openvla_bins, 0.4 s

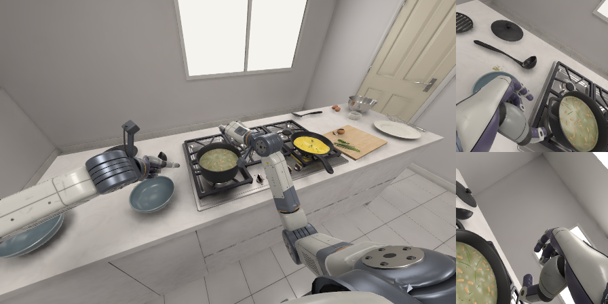R -1 -60 672, -25 15 96, -69 -72 -7, 28, tips 16 17 107, 16 76 108, 6 43 74, -10 40 66, -22 39 60. L -205 42 533, 58 12 80, 80 7 -59, 36, tips 15 -11 125, 15 -82 125, 6 -43 74, -10 -40 66, -22 -39 60. Base. Camera 613, 0 -78 -63

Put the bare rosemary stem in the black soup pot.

133 127 110 128 128 128 73 128 128 128 128 128 128 128 128 128 128 128 128 128 128 128 128 128 128 128 128 128 95 128 128 128 128 128 128 128 128 128 128 128 128 128 128 128 128 128 128
